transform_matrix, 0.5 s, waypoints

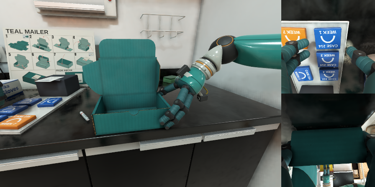R 490 -76 28, -9 73 -68, -99 -12 0, 112, tips 0 -65 147, 12 61 148, -12 66 148. L 478 387 62, 5 -1 -100, 10 100 -1, 67, tips 0 42 146, 12 -42 147, -12 -41 146. Base. Head -3 20. Camera 200 -5 182, 94 -5 -34, -6 -100 0
right matrix: 0.079 -0.993 -0.086 0.490 -0.673 -0.117 0.730 -0.076 -0.736 0.000 -0.677 0.028; gripper: 0.112; thumb: 0.000 -0.065 0.147; index: 0.012 0.061 0.148; middle: -0.012 0.066 0.148
left matrix: -0.994 0.097 0.047 0.478 0.096 0.995 -0.010 0.387 -0.048 -0.005 -0.999 0.062; gripper: 0.067; thumb: 0.000 0.042 0.146; index: 0.012 -0.042 0.147; middle: -0.012 -0.041 0.146
base: 0.000 0.000 0.000
head: -0.058 0.351

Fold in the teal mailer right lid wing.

right matrix: 0.081 -0.993 -0.086 0.486 -0.675 -0.118 0.729 -0.076 -0.734 -0.001 -0.679 0.028; gripper: 0.097; thumb: 0.000 -0.043 0.151; index: 0.012 0.037 0.150; middle: -0.012 0.048 0.152
left matrix: -0.994 0.097 0.047 0.479 0.096 0.995 -0.010 0.387 -0.048 -0.005 -0.999 0.062; thumb: 0.000 0.043 0.146; index: 0.012 -0.042 0.146; middle: -0.012 -0.042 0.147
base: 0.004 0.001 0.000
